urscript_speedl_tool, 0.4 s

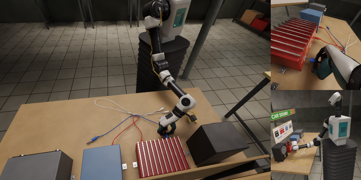R 193 686 285, 3 90 -43, -100 0 -8, 2, tips 18 34 107, 18 57 108, 7 45 62, -10 43 55, -22 42 51. Base. Camera 716, 3 74 67, 100 -3 0

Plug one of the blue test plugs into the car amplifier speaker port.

speedl(in_tool([0.022, -0.001, 0.010, 0.00, 0.00, 0.00]), a=5)
rq_move(255)
set_thumb([0.002, 0.009, -0.005])
set_index([0.004, -0.012, -0.008])
set_middle([0.000, 0.000, 0.000])
set_ring([0.000, 0.000, 0.000])
set_little([0.000, 0.000, 0.000])
set_base([0.000, 0.000, 0.000])
